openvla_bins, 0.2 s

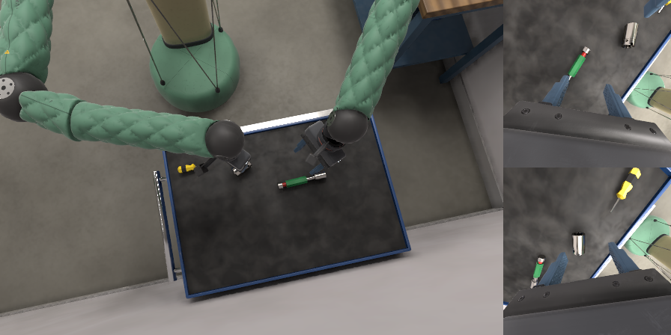R -60 -23 965, 0 18 98, -81 -58 10, 77. L 152 -22 952, -30 36 88, -56 -81 15, 65. Camera 2016, 0 -19 -98

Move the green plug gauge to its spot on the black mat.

141 135 145 128 133 150 169 127 154 148 122 124 162 139
